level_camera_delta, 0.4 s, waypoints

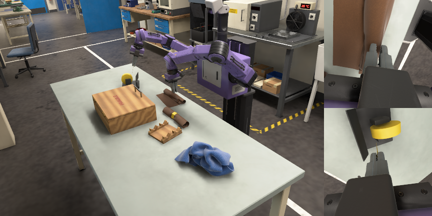R -246 606 1765, -34 94 -3, -94 -34 -8, 1. L 27 712 1508, 5 100 3, 86 -6 50, 8. Base. Camera 1644, -4 48 87, 100 8 0

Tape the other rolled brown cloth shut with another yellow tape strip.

R500500500500500500499 L516498509497500505501 B500500500
